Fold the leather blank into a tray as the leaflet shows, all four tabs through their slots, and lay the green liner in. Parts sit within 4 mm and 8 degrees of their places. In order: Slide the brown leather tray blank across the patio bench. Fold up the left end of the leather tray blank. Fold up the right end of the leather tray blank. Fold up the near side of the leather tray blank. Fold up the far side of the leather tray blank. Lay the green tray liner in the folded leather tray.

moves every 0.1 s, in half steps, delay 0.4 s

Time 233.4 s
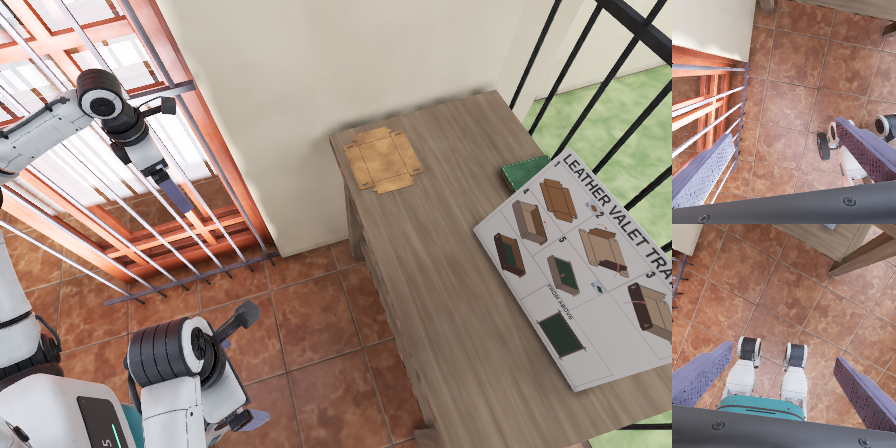C560 R449667266500600500557500418128e463614193 L398667367500600500557500418128e334621334

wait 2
L498498500
L494496503500498498500
L489494506501496496500
L485494507501496496500
L483492507501494496500e481500495
L479490510501492494500e476498492
L476490511501492492500e470502493
L474490511500492490500e467506496
L472488511498490490500e464508494
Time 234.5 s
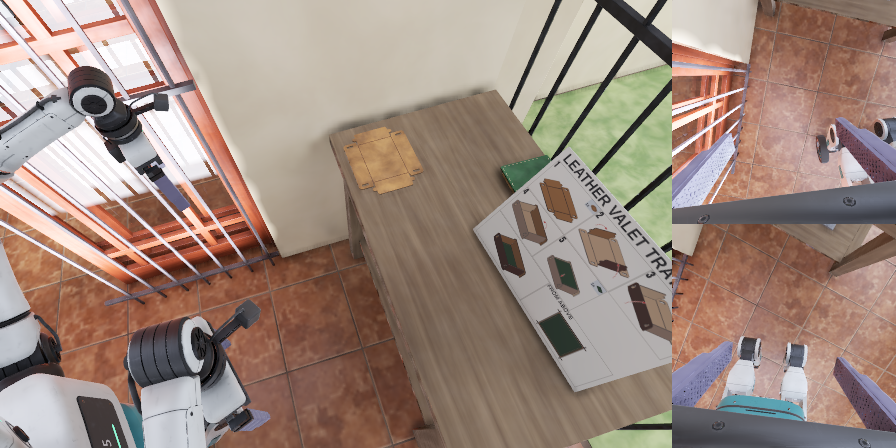C560 R449667266500600500557500418128e463614193 L396666368503600501559499420128e330621334

L467490510498490490500e462510495
L467492510500490488500e458514493
L467492510499490486500e456518494
L467494508497490484500e456522494
L467498508495490485500e456526494
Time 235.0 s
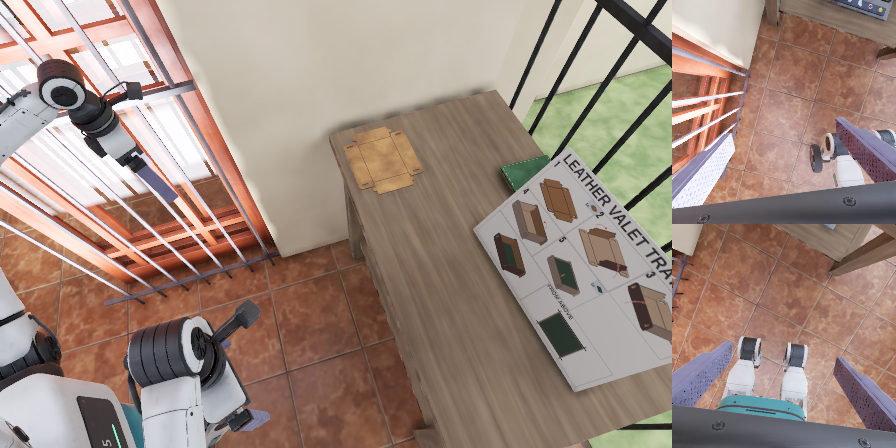C560 R449667266500600500557500418128e463614193 L389663371511599501565494424128e322622332

L469500508495490485500e457530496
L474502505495490483500e457534496
L478506502494492481500e459540497
L484508501494494481500e464544501
L490510500492496481500e468546502
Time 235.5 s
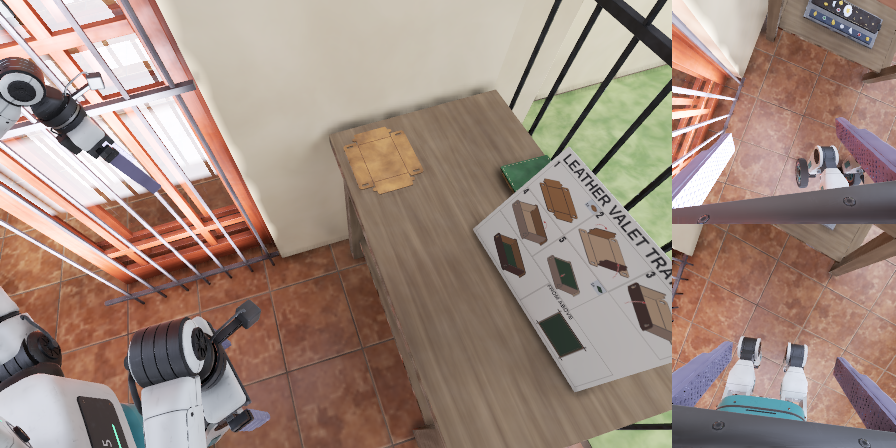C560 R449667266500600500557500418128e463614193 L379662373526596500571481432128e307630331

L497510496492498479500e474548505
L507510493492500479500e479552506
L514510489492502479500e486552511
L522508486490504479500
L529506482490504479500
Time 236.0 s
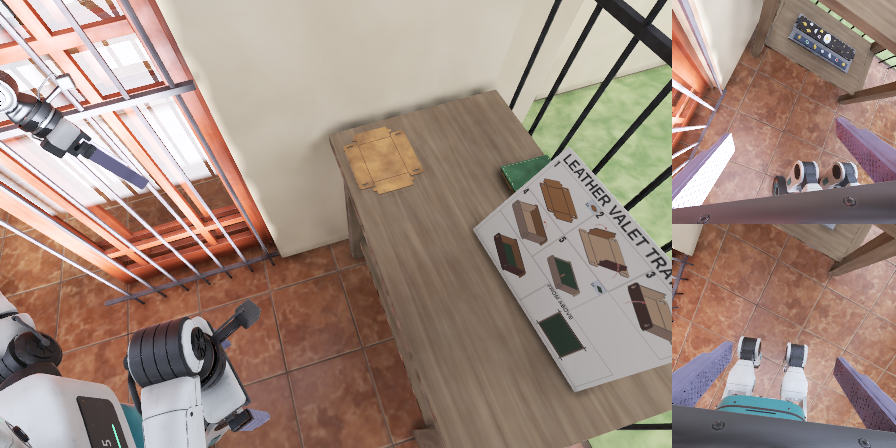C560 R449667266500600500557500418128e463614193 L374664374545589497570463438128e297643331

L537502479492506481500e505552517
L542496476490508481500e517554525
L546494475489508484500e525546528
L550492473487508486500e529536527
L553488468486508488500e538532528
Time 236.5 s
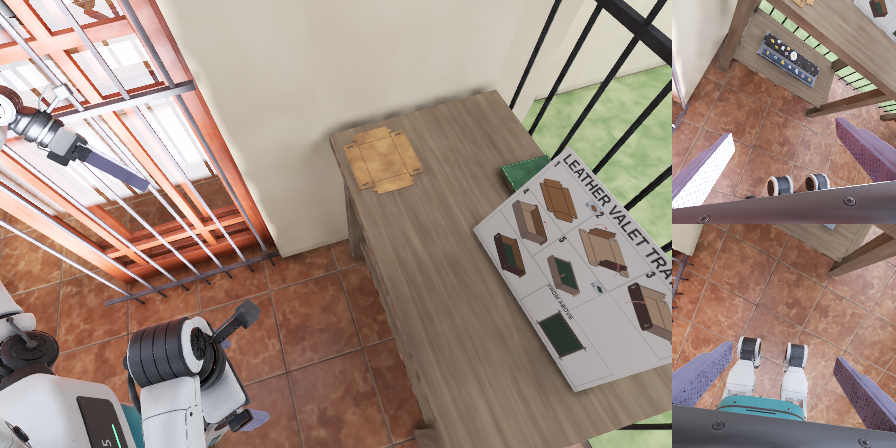C560 R449667266500600500557500418128e463614193 L379666371561579489560446441128e295655333

L555482466484506493500e544528531
Re502498500 L555478466483506495500e550516529
Re502504500 L556474463486506499500e552504527
L557468457486506501500e558496526
Re502500500 L554466453489506504500e557486522
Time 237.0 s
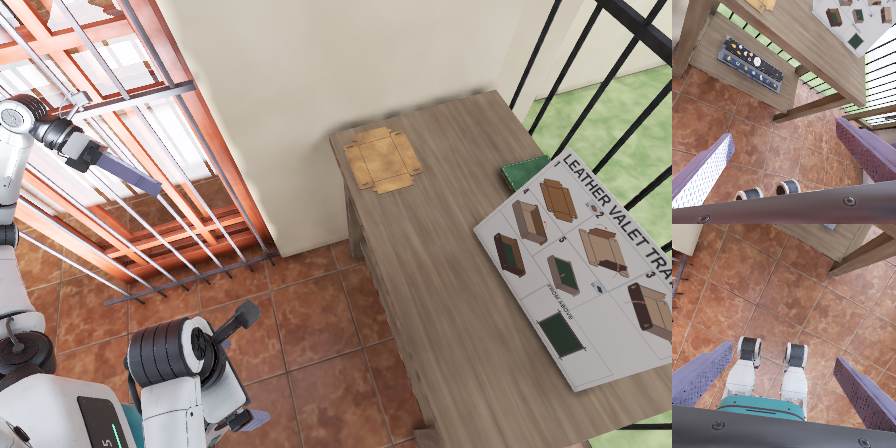C560 R449667266500600500557500418128e463614193 L393663363570567476546432443128e302667341

L550464452493506505500e554474517
L546460451497504507500e554468515
L542458450499502508500e548462509
L537458448502500510500e548452505
L531458450504500511500e543448500
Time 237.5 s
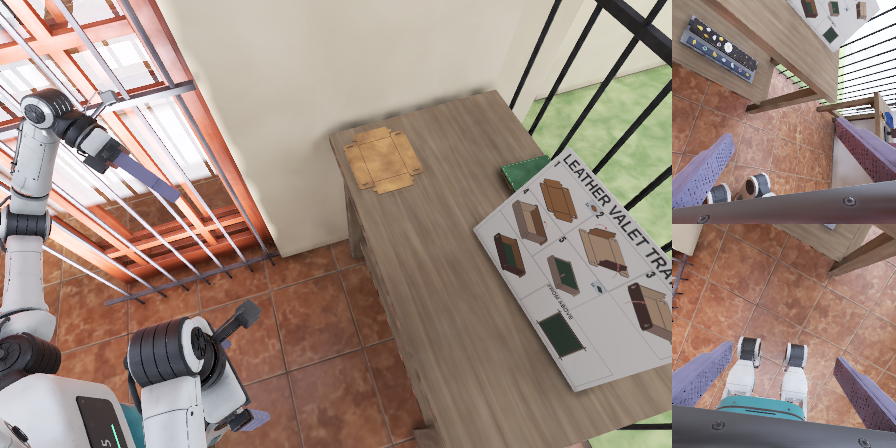C560 R449667266500600500557500418128e464614194 L408656352568563463544425451128e318667348

L528460452506498511500e538444495
L524460453508494511500e531444490
L520462456510492510500e528442487
L515462459512492510500e523440482
L510464464512490510500e516440477
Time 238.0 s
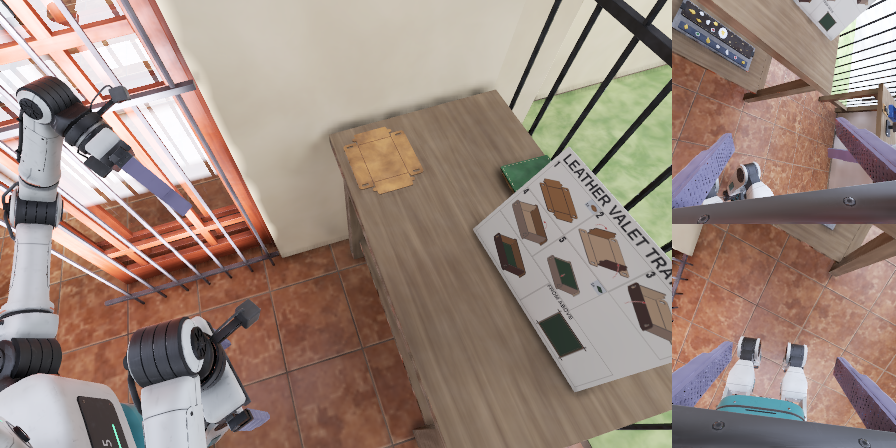C560 R449667266500600500557500418128e464614194 L419645338561570462550429450128e332655351

L506466466512488508500e512444475
L504468469513486506500e507448474
L503470473513486506500e505448471
L500472476513486506500e502450469
L498474478511484504500e499456470
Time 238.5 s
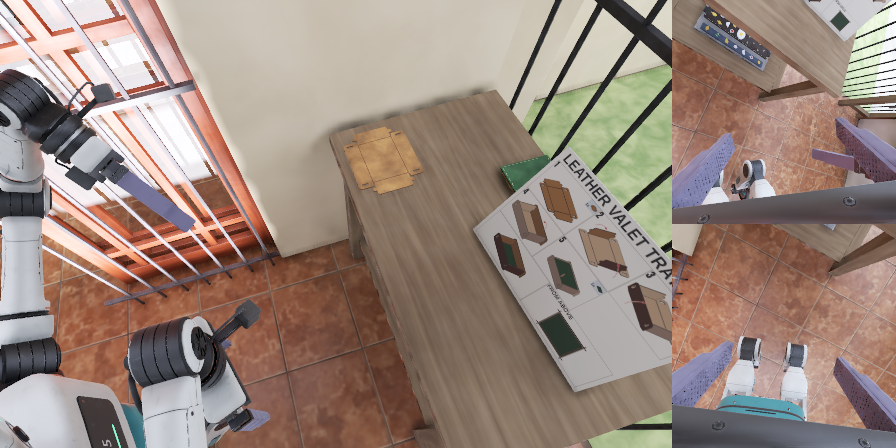C560 R449667266500600500557500418128e464614194 L425633325555580476562442448128e340635345

L497474482511484502500e497460470
L496476487511486502500e495464470
L494478487511486502500e493468473
L494480489508488501500e493472475
L494484491508490501500e494478477
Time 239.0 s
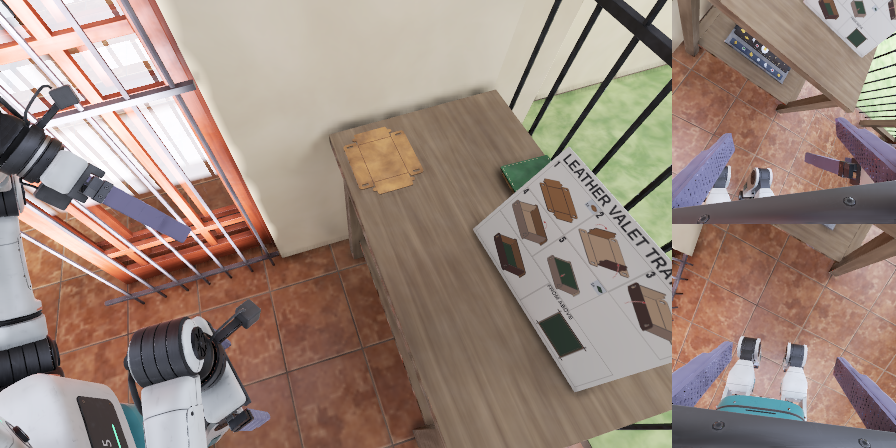C560 R449667266500600500557500418128e464614194 L425625318553585494573452451128e340622336

L495486493506490499500e494482479
L495488495506492499500e493484483
L495490497504494499500
L498494498502494500500
L498496498502496500500
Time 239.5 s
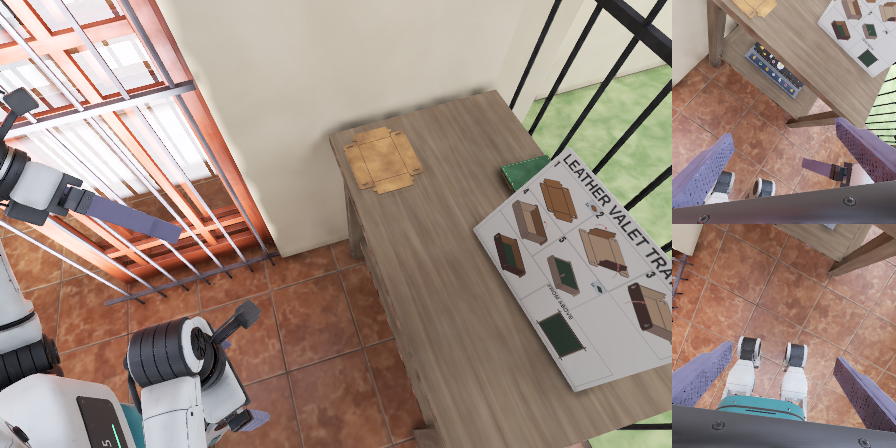C560 R449667266500600500557500418128e464614194 L423620315551585508579457456128e339615329

hold
hold
hold
B501500501
B506500503
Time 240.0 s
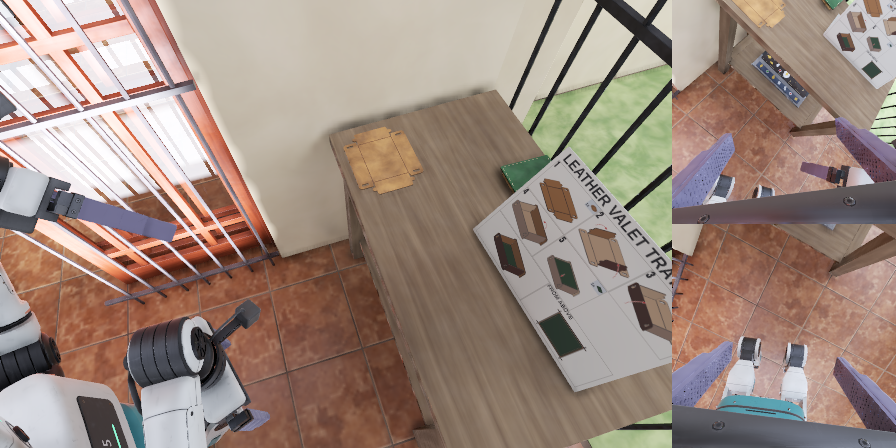C560 R449667266500600500557500418128e464614194 L422618314551585513581457459128e338613327

B513500507
B522500512
B531500516
B538501520
B545501524
B551501528
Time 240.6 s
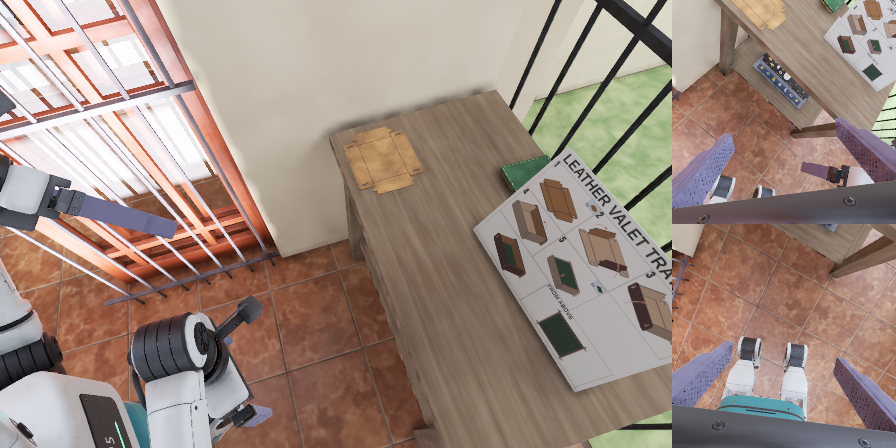C560 R450667268500600500558500418128e466614196 L423618316551585514581457460128e339613328

B556502531
B560502533
R498500502 B564502534
L500500502 B566502536
B567503537
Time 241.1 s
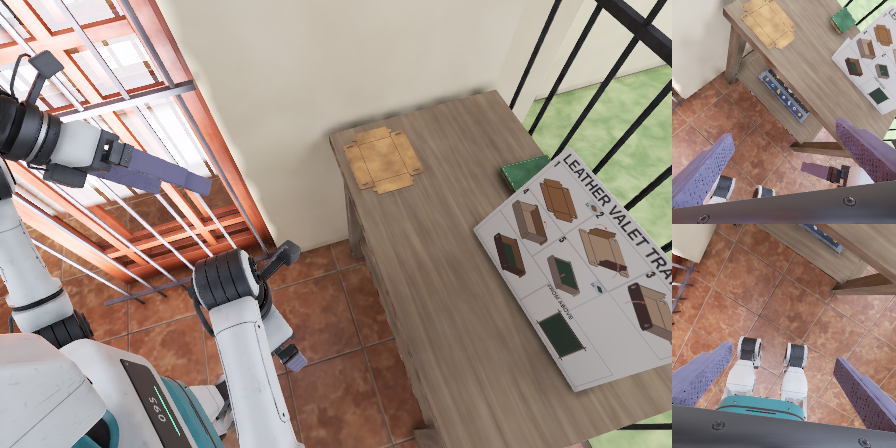C560 R466667291500600500565500424128e491614225 L434618336550585519585457468128e350613342

B568503537
B568502536
B566502536
B562502534
B558502532
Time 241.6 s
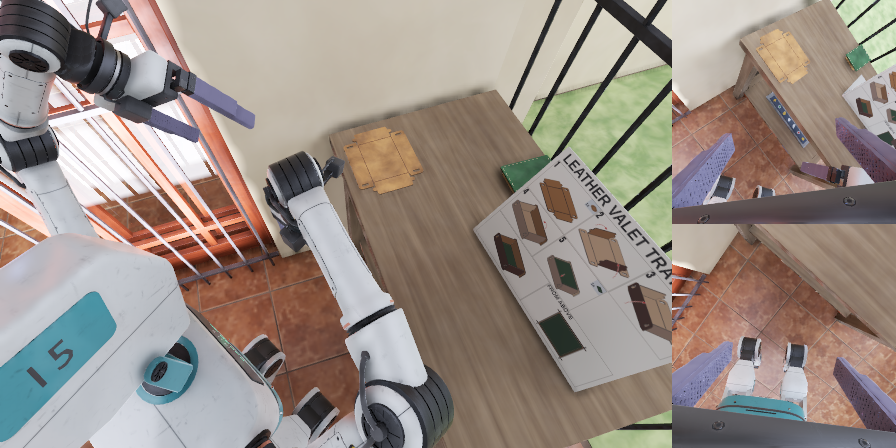C560 R481667324500600500574500433128e513614257 L445618364547585525588457479128e360613358

B554501530
B549501527
B543501523
B535501519
B527500515
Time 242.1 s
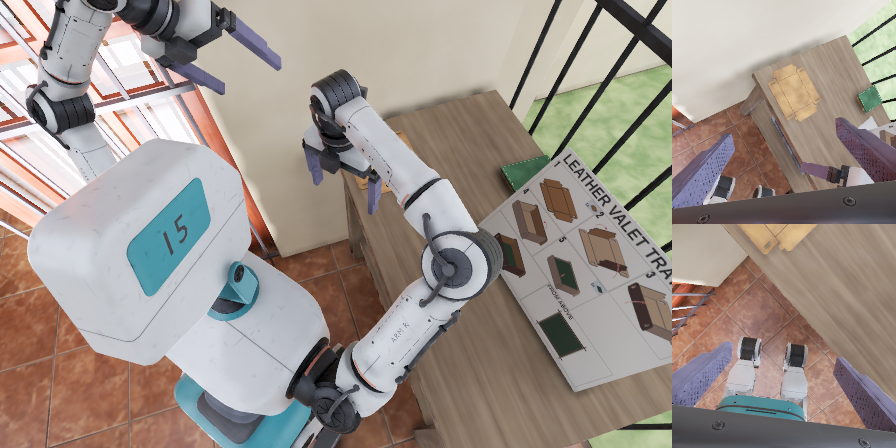C560 R495667364500600500583500445128e537614306 L452618399543585531590457492128e370613381

B520500511
R502500498 B512500506
L500500498
hold
hold
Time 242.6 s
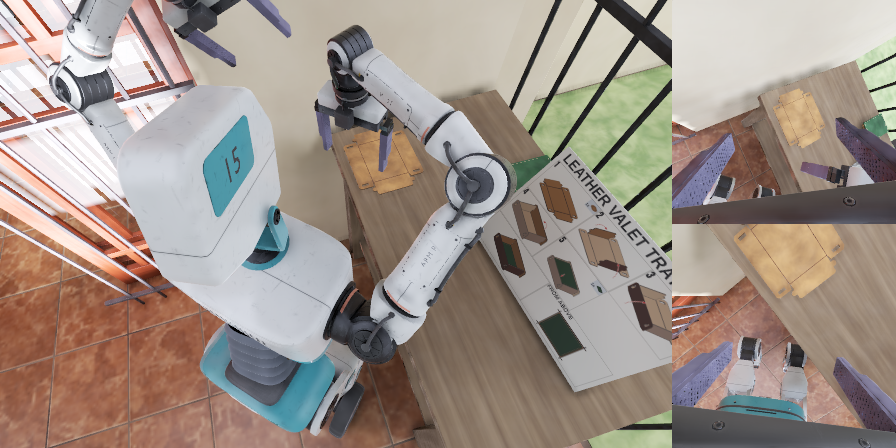C560 R500667384500600500587500451128e545614326 L455618416540585534590457499128e373613391

hold
hold
hold
R512508522500514500496 L504502497499514506482
R525522548500530500488 L509508492496530513460
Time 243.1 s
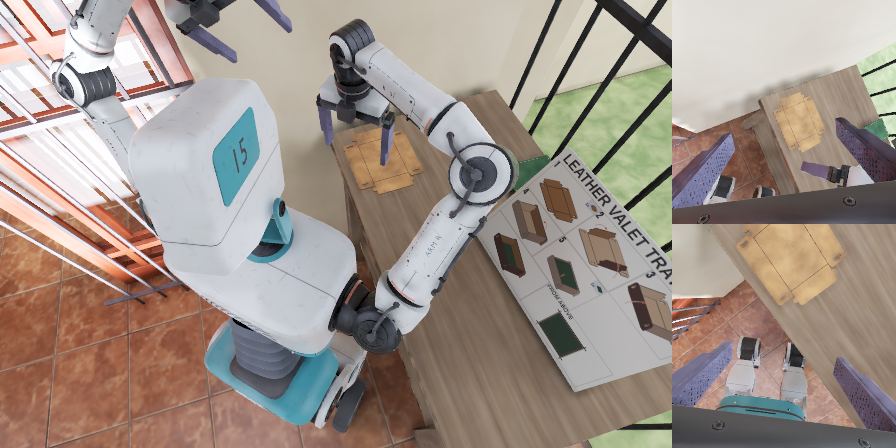C560 R500667387500600500588500452128e546614329 L455618418540585535591457500128e374613392

R533542571500538500500 L517518491493542520460
R539558582500542500482e488526543 L520524488492550524460
R541568582500542500500e486532545 L522532486492552524467
R541574580502538500496e488538547 L522538486492554524460
R538580576502536500500 L520546486494554523460
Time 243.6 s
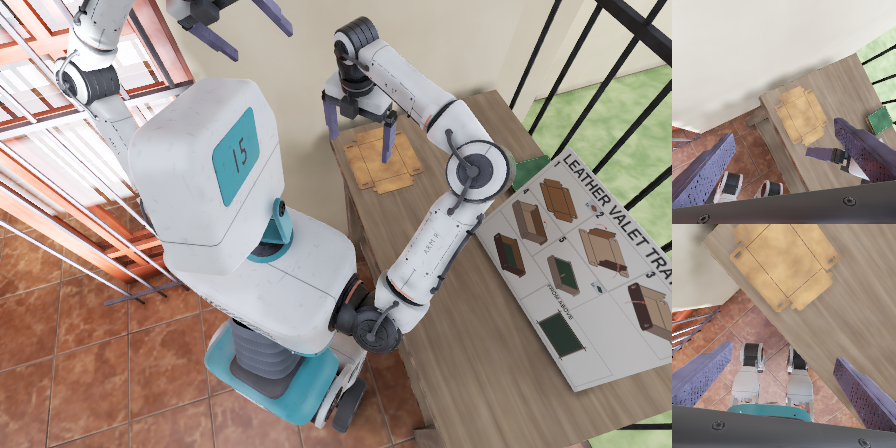C560 R504671394500600500579500439128e545617334 L456619417539588527592464486102e378613395

R535586571502536500500 L518554487494554523479e540506517
R532592565502534500500 L516564489493554526500e535504512
R527594556502532500500 L514572489492552524500e533508516
R519586539502526500500 L509574492493542520500e522516520
R510568521502520500500 L501564496497532515500
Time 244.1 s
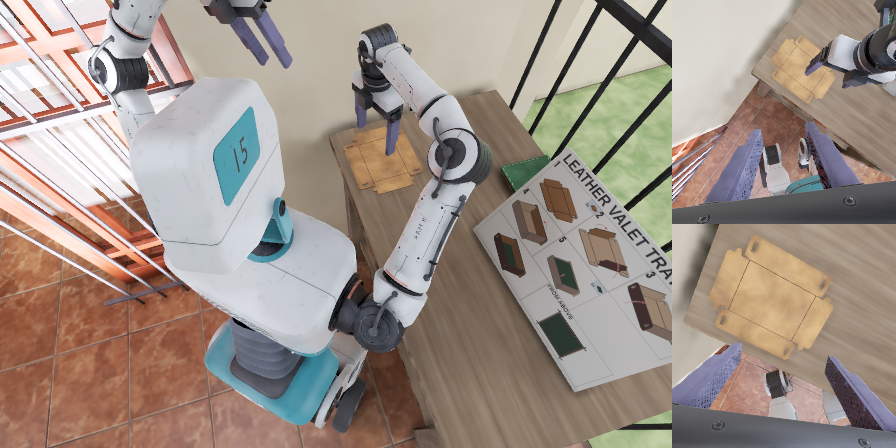C560 R515691416500600499551500414106e541629348 L462630413525597504580482442043e391614401

R504538509502512500500 L499536496499518508500
hold
L500500500
hold
R500504500 L500500502
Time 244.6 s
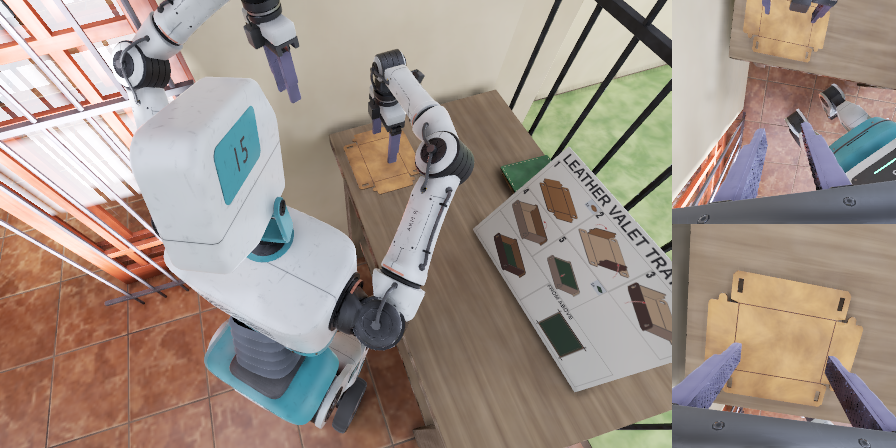C560 R521713427500600500528500404106e540640355 L464648411505600492553490416044e397618406

R498522498 L505502507
R498544498 L515506514
R500548500 L531520523
R500540500 L544534529
R500530500 L548542528
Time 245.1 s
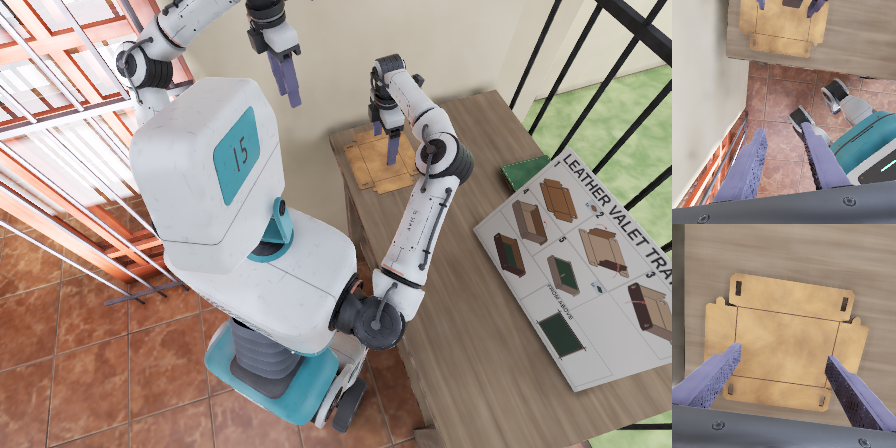C560 R520715427500600500527501404106e541640355 L465648411505600492553491415044e397618406

R500524498 L549546524
R506514489500496500500 L549548522e534514508
R515514473500492500500 L549550522e534514506
R526514455500486500500 L548550520e534518508
R536514443500482500500 L550550515e534520510
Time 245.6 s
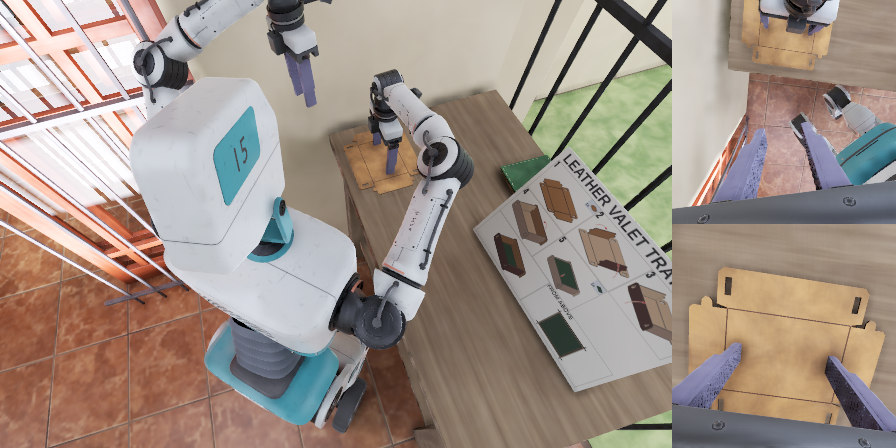C560 R520725427500600500527500404106e542644356 L473655417505600492553491416044e404621409

R537514438500482500500 L550550515500500498500e534520508
R537514436498482500500 L548552516
R537514436498480500500e546486451 L545554514
R537514438498482500500e542486450 L547554512
R529514450498486500500 L547554512
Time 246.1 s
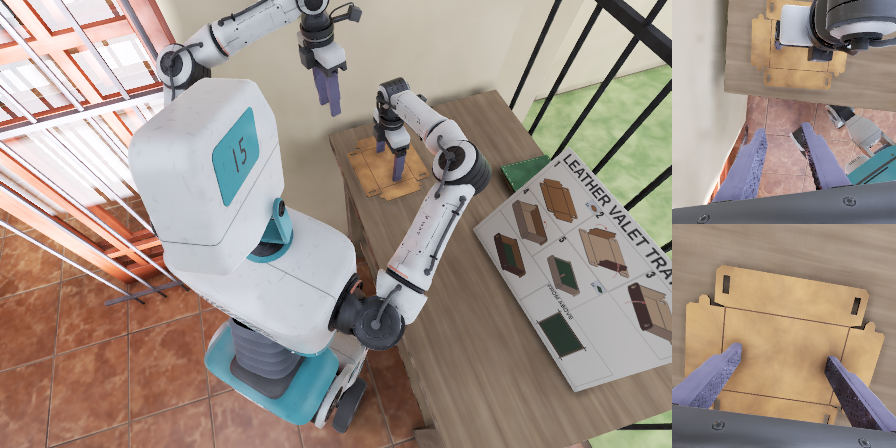C560 R526725418500600501538500407106e552640347 L488670423505600492553491416044e417627412

R521512462498488500500 L545554510
R514502477 L545554510
R508490486500498502460 L544556506
R508474488509500506460 L543558504
R511466484516500509460 L541556503e540524495
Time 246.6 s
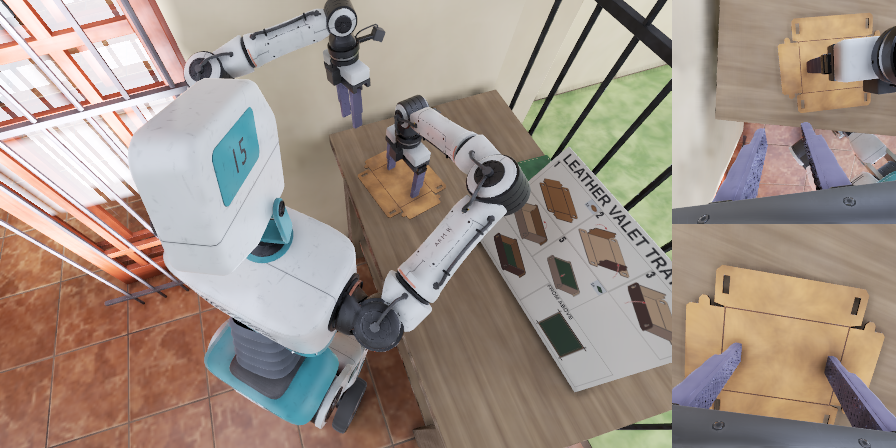C560 R534725404500600500551500414105e562636336 L501685426505600492553490416044e428634413

R514472477523500514460 L541556501
R516482477526500518460 L538558499
R516488475526500518460 L535560494
R514492475525500516460 L532560488
R512498477523500514460 L523550484
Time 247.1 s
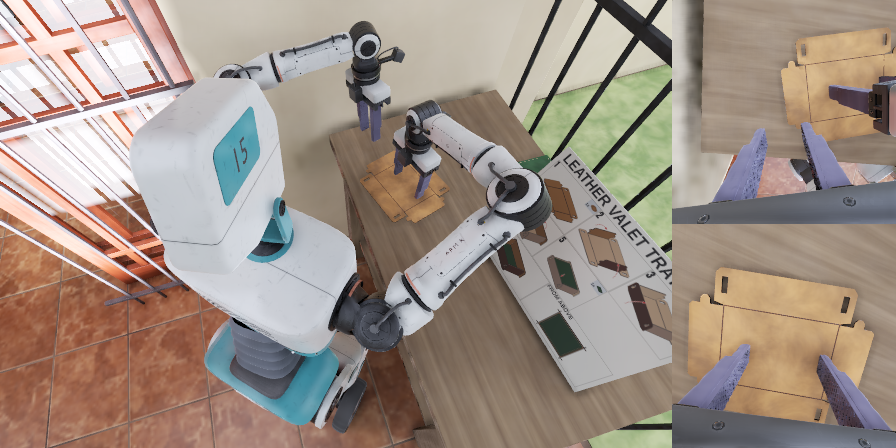C560 R536720400496600507553508415074e567635328 L512700428505600491553490416044e437641412

R509504484518500511460 L511536484
R505504493509500506472 L504520489
hold
R500500500 L500500500
hold
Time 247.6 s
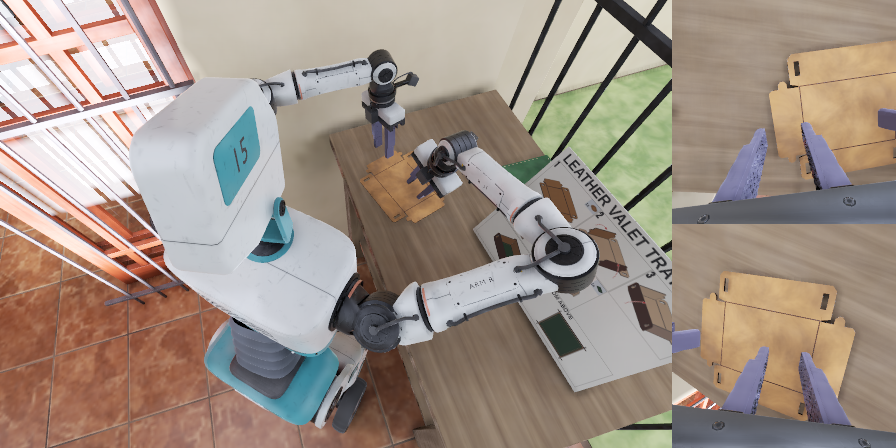C560 R541717393480592533549538422026e581644300 L521716425505600492553490416044e445650411

hold
hold
R495518505 L496522503500502500500e500502502
R492534510500502500500e496498521 L495542505
R494540509 L496538503500502500500
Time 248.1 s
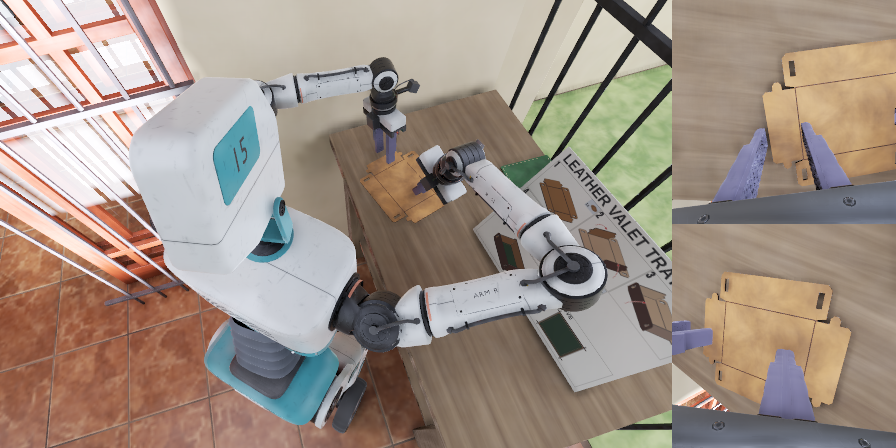C560 R541718392478591535548541423000e581644299 L521718424505600492553490416044e445651411

R499534504 L500524498
R500530500 L505510493
R500534498e505518505 L508508488
R500534498e503516508 L513506481
R500534498e502512510 L516504477
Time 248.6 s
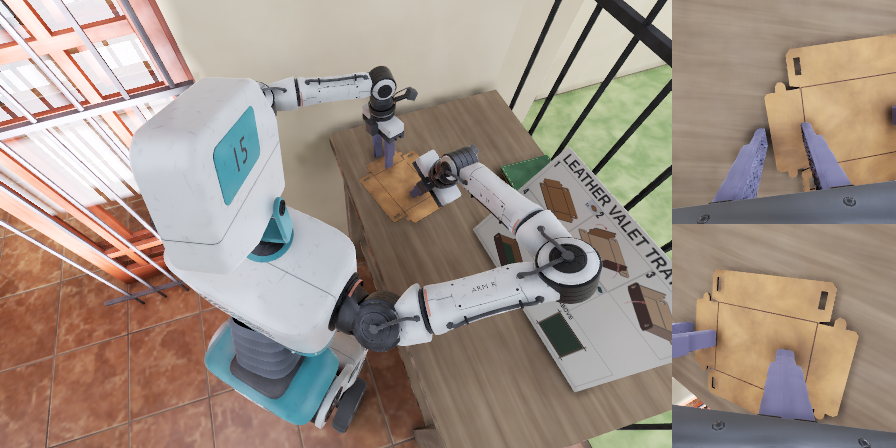C560 R540724394479591535547541422000e581644302 L520725424505600492551490415044e444653412

L515494481
L515484481
L514476479489502496500
L516474477484502493500
L519478472482502489500
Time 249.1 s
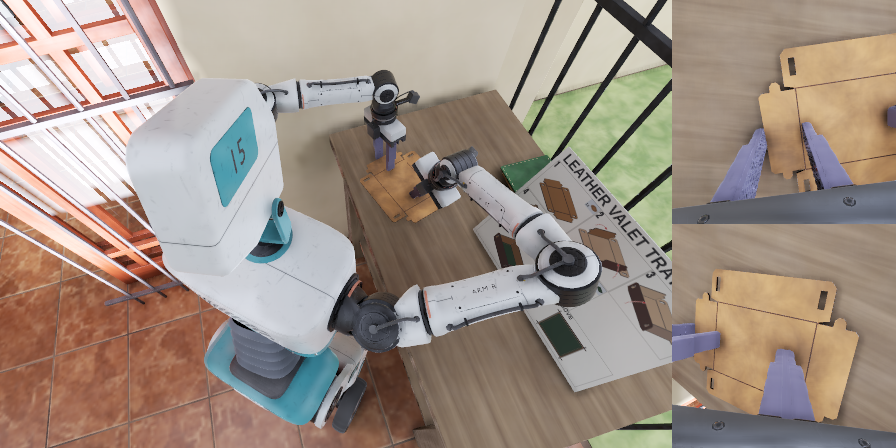C560 R540724394479591536548542423000e582646302 L521725423504600494552493415046e445653411

L521480470479502488500
L522486467480502489500
L522494467480502489500
L522500467480500489500
L522508467482500489500
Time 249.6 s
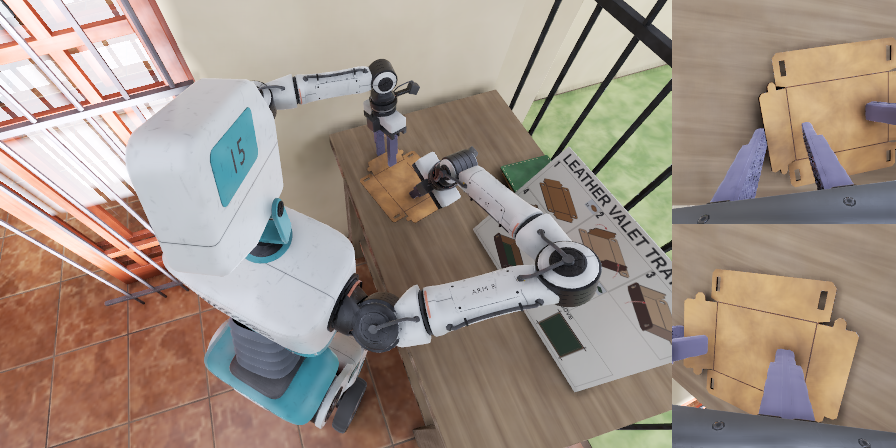C560 R540724394479591536548542423000e582646302 L522718421509599487551485416045e445651411

L522516467487502494500
L521524470
L519530472
L516534477e506506497
R502534498 L513538483
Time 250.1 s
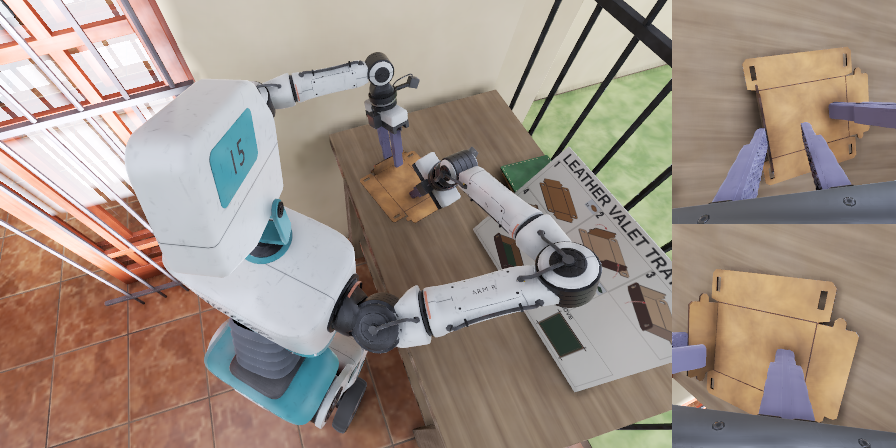C560 R540724394479591537548542423000e582646302 L527713414517595474549469419043e443652413

L514530485
L509528492
L506522497
L504514499
hold
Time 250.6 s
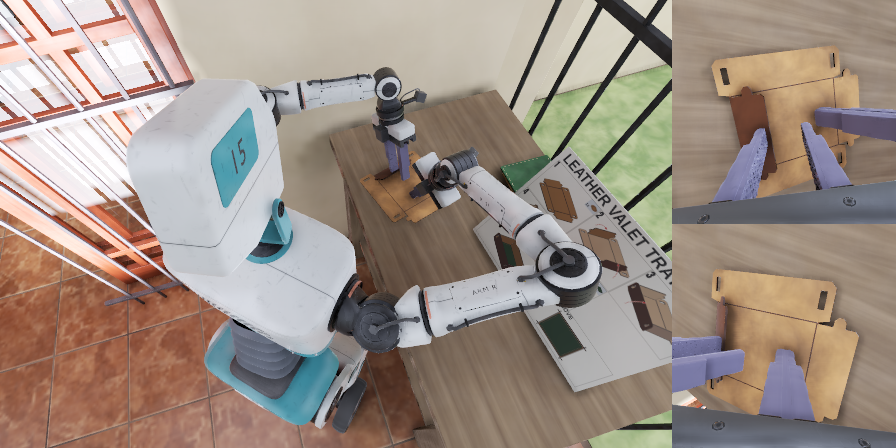C560 R540724394479591537547542423000e582646301 L531720406516595472549468419044e447655411

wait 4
L504512499
L504510499
L502496502
L501480506
L495468515
L488468525
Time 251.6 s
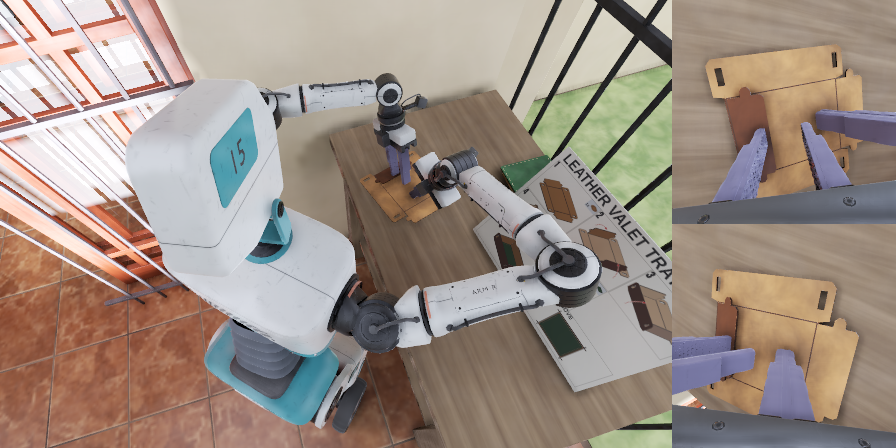C560 R540724394479591537547542423000e582646302 L531721406516595473549469419044e447656411

L483476532
L482486536
R500526498 L484492533
R500518498e501512508 L487494529
R502506498 L493486516e496488499
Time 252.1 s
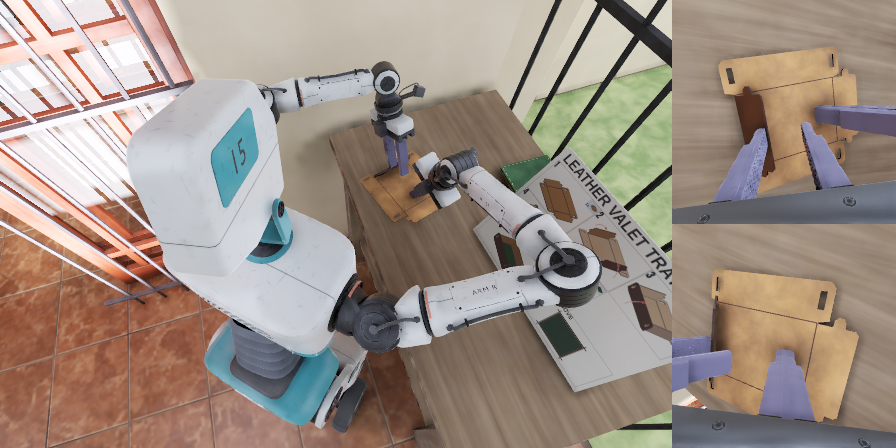C560 R540724394478591537547542423000e582646302 L529714410517595472549468419044e445654412

R503492495496500499515 L501478504500500500460e499482494
R509472484491500494500 L505484495498500498460
R515456473484500489540 L508494488495500497460
R523466461475500486536 L511502482493500497460
R528486454470500483500 L514508477491498496479
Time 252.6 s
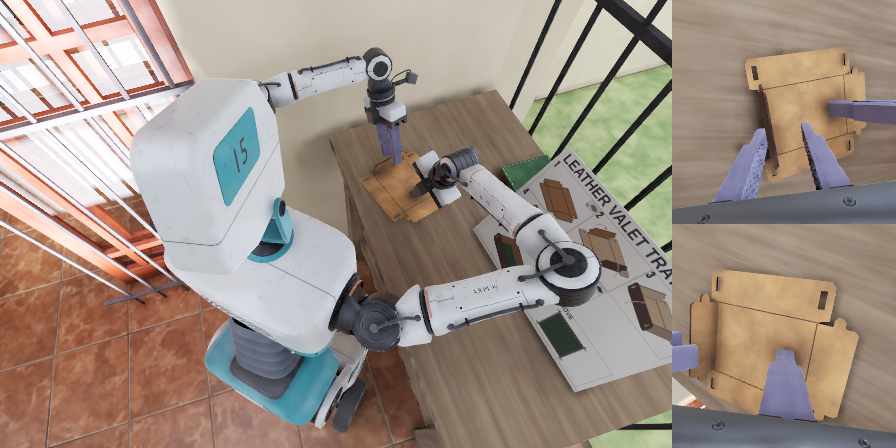C560 R540724394479591535547541422000e582647302 L526710416517594472549467419044e443653413

R527502456473500485500 L515512481493500495500
R520510464479500488500 L510510488495500497500
R512508477488500492500 L504508491
R505504493
hold
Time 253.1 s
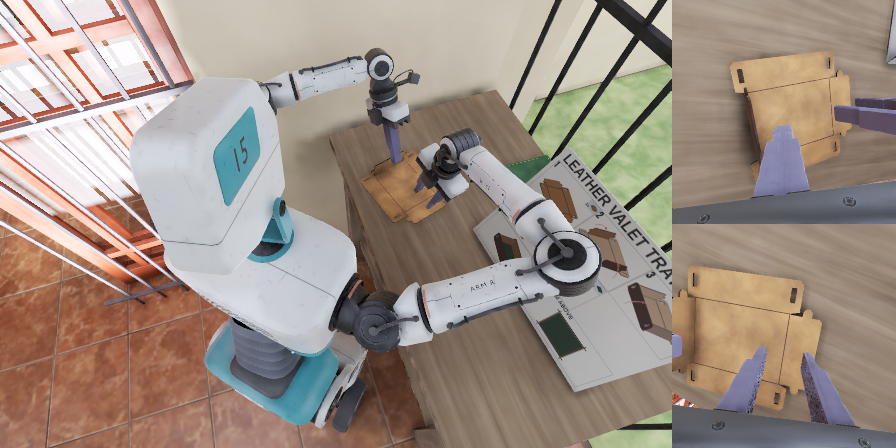C560 R546717384490598516551519416044e579641303 L529710412520592467548461421000e443653413

hold
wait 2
R500512500 L502524498
R502522500 L503546493
R500526500 L503552493
R498526502 L501546496
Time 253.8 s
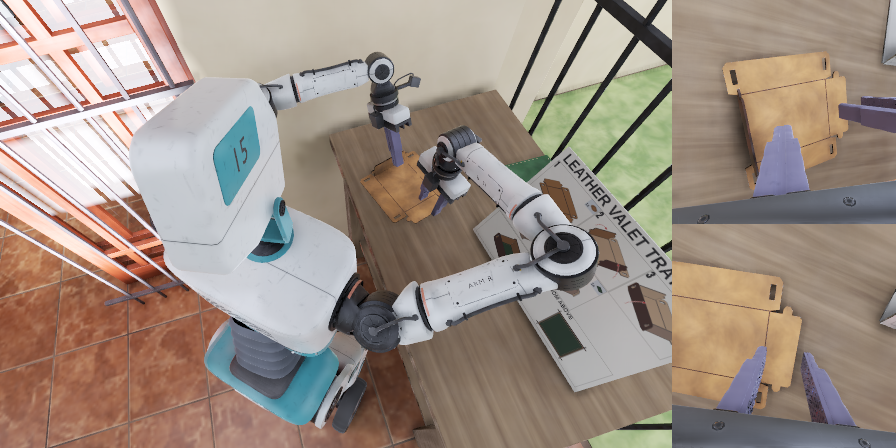C560 R548718380495600508552510415044e578639305 L529711410521592465547460422000e443654413

R498524502 L499540496e499516504
R498520502 L500536498e498510502
R495512507e494496513 L500530500
R492510514 L500534500
R488508521 L502534500
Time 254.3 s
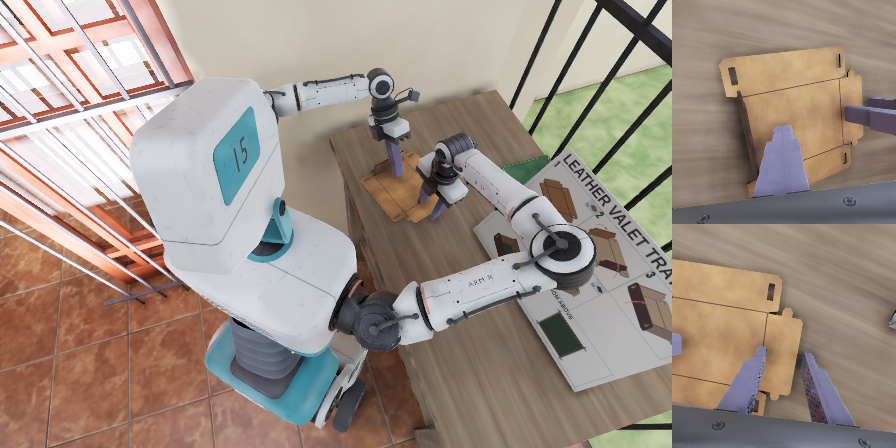C560 R548724380495600508552510415044e579642307 L530723409521592465547460422000e443660415

R486506525
R489496520
R491484520
R490474522509500506500
R488470525516500509500
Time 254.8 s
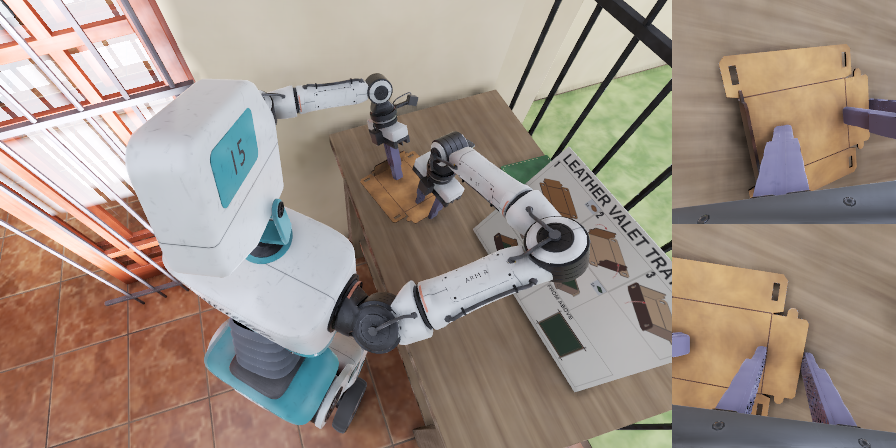C560 R546725382497600506552507415046e577640311 L530725409522591466547459422000e443661415

R487472527518500511500
R485476529521500512500
R481482532521500512500
R482488534519500513500
R480496534519498513500
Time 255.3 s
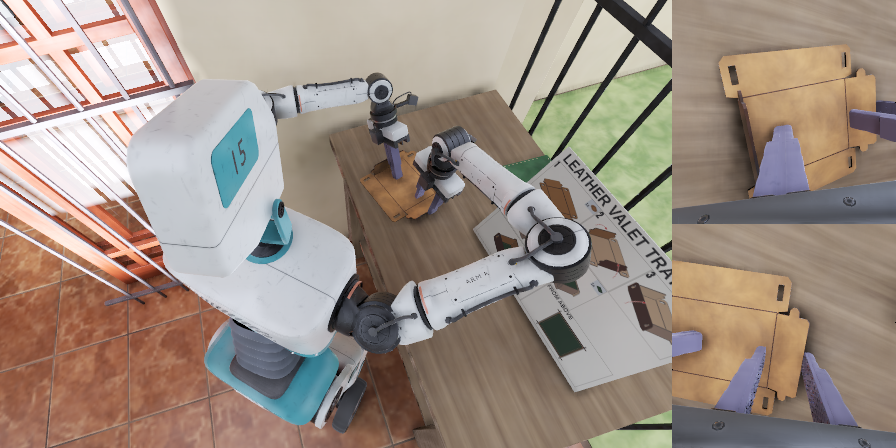C560 R546719384494599512551513415046e578640308 L530725409521592466547460422000e443661415

R481506532516500511500
R483516532510500508500
R483524532e496502523
R483532530e495500527
R486538525500500502500e495504529
